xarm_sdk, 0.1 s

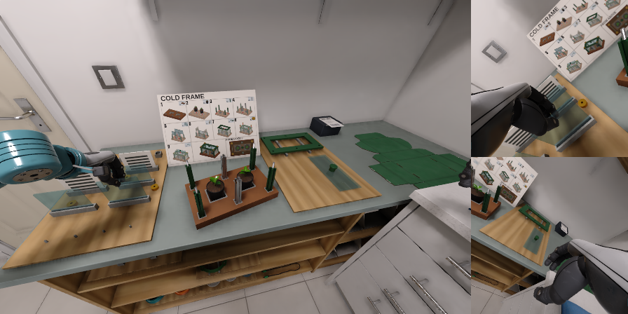R 425 -427 1051, 0 0 -100, 100 6 0, 46, tips 15 16 124, 24 77 125, 6 77 125. L 488 388 935, 10 2 -100, -95 -30 -10, 0, tips 15 -40 124, 24 -54 125, 6 -53 125. Base. Head 6 37. Camera 199 9 1272, 79 8 -61, 10 -99 0
right.set_servo_cartesian([425.2, -427.4, 1051.3, 179.9, 0.1, 93.7])
right.set_gripper_position(407)
right.move_thumb(15.0, 16.4, 124.3)
right.move_index(23.8, 77.3, 125.4)
right.move_middle(6.5, 77.5, 125.3)
left.set_servo_cartesian([488.0, 388.0, 935.0, -174.4, -0.3, -72.7])
left.set_gripper_position(0)
left.move_thumb(15.4, -40.4, 123.6)
left.move_index(23.8, -53.6, 125.0)
left.move_middle(6.5, -53.4, 124.9)
base.move(0.0, 0.0, 0.0)
head.move(5.8, 37.3)

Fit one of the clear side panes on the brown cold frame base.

right.set_servo_cartesian([425.1, -427.5, 1051.3, 179.9, 0.1, 93.7])
right.move_thumb(15.2, 16.3, 124.3)
right.move_index(23.7, 76.7, 125.3)
right.move_middle(6.5, 77.7, 125.3)
left.set_servo_cartesian([494.4, 381.5, 974.6, -174.4, -0.3, -72.4])
left.move_thumb(17.2, -54.6, 117.9)
left.move_index(21.9, -48.0, 122.5)
left.move_middle(5.9, -45.5, 121.0)
head.move(5.9, 37.3)
